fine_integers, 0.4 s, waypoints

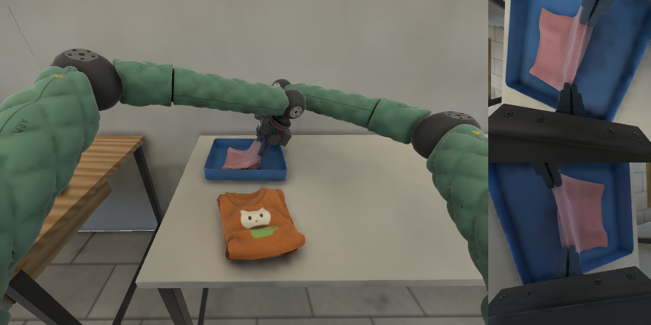R 910 -102 81, -20 39 -90, 4 92 39, 2. L 791 -96 83, 20 37 -91, -3 -92 -38, 2. Base. Camera 154 -6 440, 85 -3 -53, -4 -100 0
91039,-10200,8061,-19,-28800,-5875,201,79064,-9573,8259,-27400,1015,-2678,179,0,0,0

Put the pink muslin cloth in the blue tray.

90976,-11963,5102,-5,-28752,-6090,0,78994,-11263,5293,-27239,1040,-2590,39,-2,5,0
